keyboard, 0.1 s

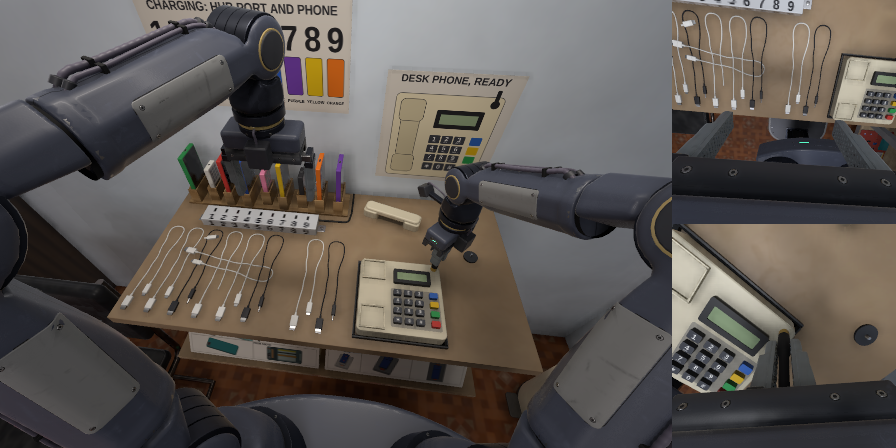R 236 566 397, 0 100 0, 78 0 62, 14. L -104 345 382, 0 100 0, 99 0 -12, 110. Base. Camera 1512, 0 75 66, 100 0 0

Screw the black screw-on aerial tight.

R> e12 x13
